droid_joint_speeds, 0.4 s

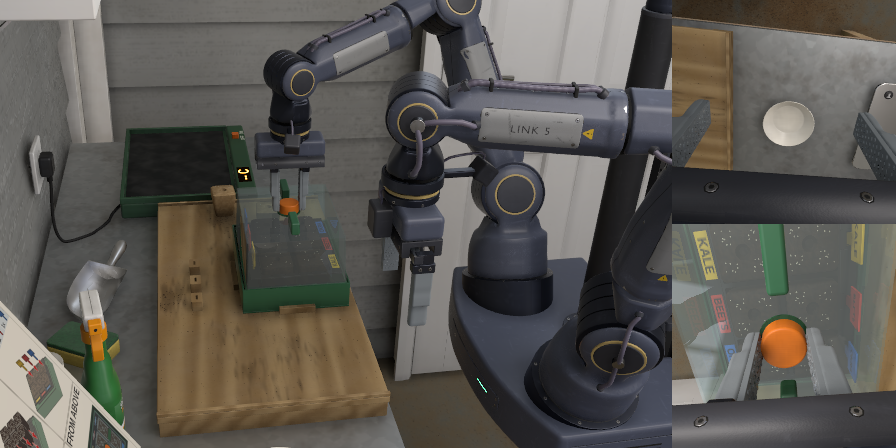R joints 10 17 22 95 -27 74 112, 444 -225 183, 0 0 -100, 100 -2 0, 33. L joints -26 3 -10 93 -19 90 18, 375 215 289, 0 0 -100, 0 100 0, 110. Torso joints 522. Camera 640 1012 822, -19 -86 -48, -98 20 4

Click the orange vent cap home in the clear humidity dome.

[0.00, 0.01, -0.01, 0.02, -0.01, -0.03, 0.00, 1.00, 0.00, 0.00, 0.00, 0.00, 0.00, 0.00, 0.00, 0.00, 0.000]
